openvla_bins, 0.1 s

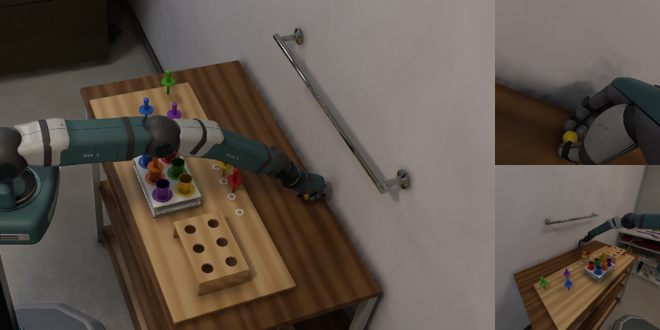R 172 89 1999, -7 52 85, 99 -3 10, 14, tips 15 31 125, 24 59 126, 7 60 126. Base. Camera 2302, 10 -68 -72

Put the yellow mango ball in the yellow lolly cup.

128 124 123 128 128 128 28 128 128 128 128 128 128 128 128 128 128 128 128
